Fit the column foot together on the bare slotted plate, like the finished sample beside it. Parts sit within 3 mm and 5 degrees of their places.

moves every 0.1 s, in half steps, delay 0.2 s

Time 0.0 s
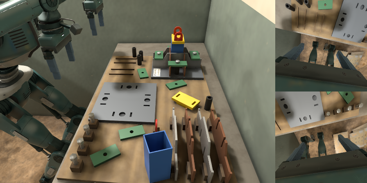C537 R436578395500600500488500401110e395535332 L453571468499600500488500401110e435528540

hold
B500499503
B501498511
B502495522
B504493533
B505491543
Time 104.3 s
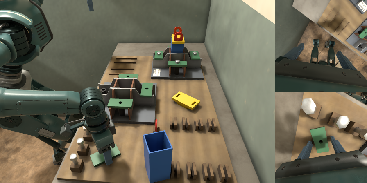C537 R468632344500600499452501588057e398554329 L439556507499600500526500403110e396521566

R498500500500500500460
R498500500500500500490
R498500500500500500490
R500500500500500500490
hold
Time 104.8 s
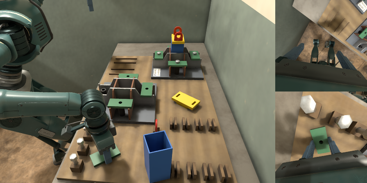C537 R468632344500600499452501587044e398554329 L439556507499600500526500403110e396521566

hold
R500484500
R498462502
R499428513500496500500
R496400529500488500500
R491388561500476500500e498504500
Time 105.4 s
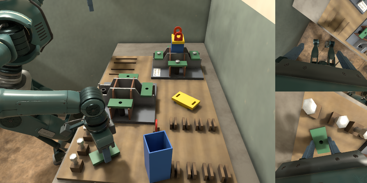C537 R468627345500600499451501587044e396554329 L439556507499600500526500403110e396521566

R485396593500464500500e516510499
R485422614500454500500
R483454624500450502500
R483480630500450502500
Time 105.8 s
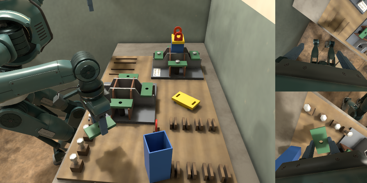C537 R466607357501600499438501578044e396555329 L439556507499600500526501403110e396521566

R483494630500450500500
R482498628500450500500
R482500628502450500500
R483500622502452500500
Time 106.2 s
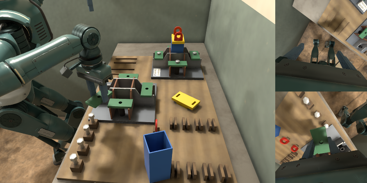C537 R462601387501600499412501547044e415554333 L439556507499600500526501403110e396521566

R484500608500458502500
R490500576500472502500
R495506544502484500500
R498530519
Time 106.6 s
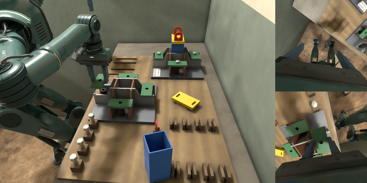C537 R459601411500600499401501516044e435554342 L439556507499600500526500403110e396521566

R499554504
R500554500
R500540500
R500522500
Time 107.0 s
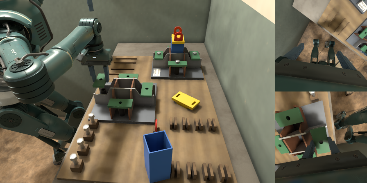C537 R459609415501600500401501512044e436556343 L439556507499600500526500403110e396521566

hold
hold
R500498500
hold
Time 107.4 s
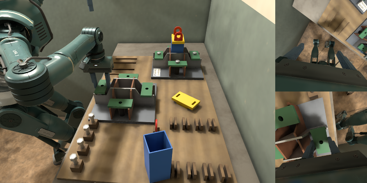C537 R459613415501600500401501512044e436557343 L439556507499600500526500403110e396521566

hold
R500502500
R502504500
R502508500
R500508500
R498508500
R498506500
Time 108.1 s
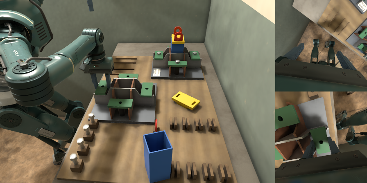C537 R459614415501600500401501512044e436557343 L439556507499600500526500403110e396521566

hold
R500500500
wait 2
R500502500500500500515
hold
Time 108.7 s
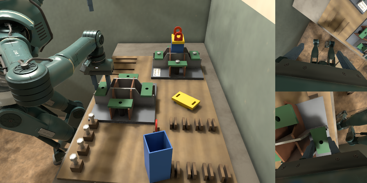C537 R459616415501600500401501512044e436558343 L439556507499600500526500403110e396521566

hold
hold
hold
hold
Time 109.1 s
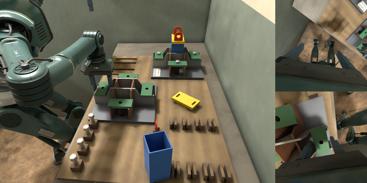C537 R459616415501600500401501512059e436558343 L439556507499600500526500403110e396521566

R500484500
R499464494500504500478
R497438474500518500500
R493424446500536500500
R487442411500560500500
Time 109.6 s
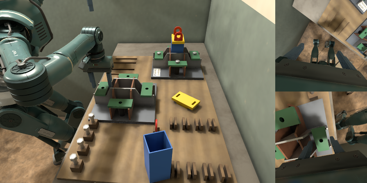C537 R459609413501600500402501517059e434556342 L439556507499600500526500403110e396521566

R483474383498580500500e374496445 Le500502500
R480494367498590502500e359504452
R481498365500592502500e360506468
R481500365498592500500e370502483
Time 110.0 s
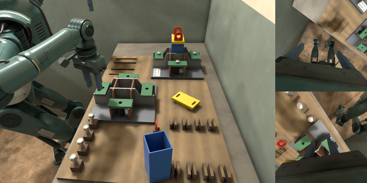C537 R456601393501600500419501559037e417554333 L439556507499600500526500403110e396521566

R482500367498590500500e385504496
R483500371498586500500e405502504
R486500384498578500500e427498505
R489502419498556500500e456498503
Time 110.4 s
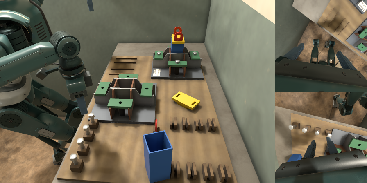C537 R452601364500600500474500597037e389555329 L439556507499600500526500403110e396521566

R494508454498532500500e478500503
R500532482498514498500e490502500
R501556496e496500499
R502556500e498500498
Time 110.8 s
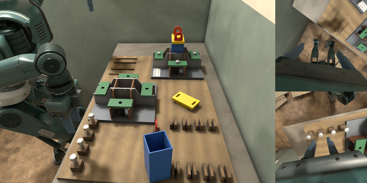C537 R449604349500600499511501599037e377555330 L439556507499600500526500403110e396521566

R500540500500498500500e500500498
R500520500e500504502
R500506500e500502500
hold
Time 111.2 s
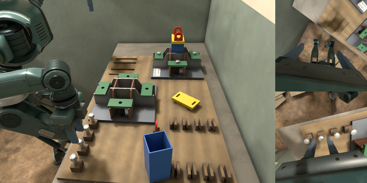C537 R449612349499600499510501599037e377555331 L439556507499600500526500403110e396521565

hold
R500512500
R502524500500502500500
R502528500
R500526500
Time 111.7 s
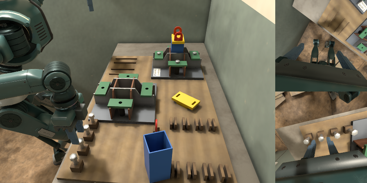C537 R449614349500600499510501599037e377555330 L439556507499600500526500403110e396521565

hold
R500504502
hold
R500500500502500500464
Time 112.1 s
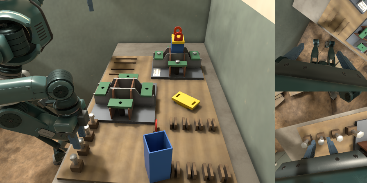C537 R449619349500600499511501599037e377555330 L439556507499600500526500403110e396521565

R500502500
R500502500500500500500
hold
hold
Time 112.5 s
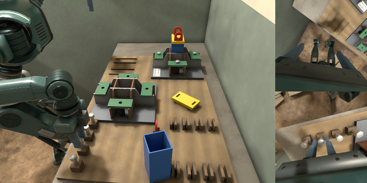C537 R449619349500600499511501599020e377555330 L439556507499600500526500403110e396521565

hold
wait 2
R500484500
R500462502
R506430509500506500500e508504498
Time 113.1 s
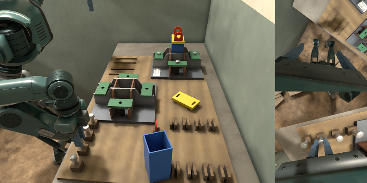C537 R450618349500600499511501599018e377555330 L439556507499600500526500403110e396521565

R515406521500516500500e525504495
R537402549500538500500e565500490
R557414578500558500500
R572446599500574500500
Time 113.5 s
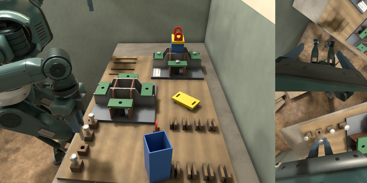C537 R453600354500600499525501597018e383555330 L439556507499600500526500403110e396521565

R576478609500580498500
R578494608500582498500
R575498603500578498500
R558500582500562498500
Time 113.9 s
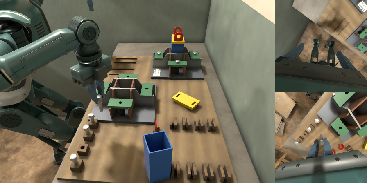C537 R468593373500600499568501574018e404553330 L439556507499600500526501403110e396521565

R540502555502544498500
R520506528502524498500
R508514509
R500524500
